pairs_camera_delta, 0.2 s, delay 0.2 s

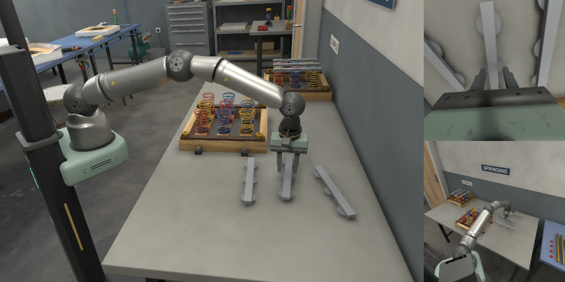R 247 90 1022, 6 88 48, -97 -7 24, 39. Base. Camera 628, -6 -87 -48

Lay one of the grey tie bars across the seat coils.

position x=+4 y=+4 z=-2 rotation rx=+0.3 ry=+0.8 rz=+0.0 | base forward=+0 left=+0 turn_left=+0.0
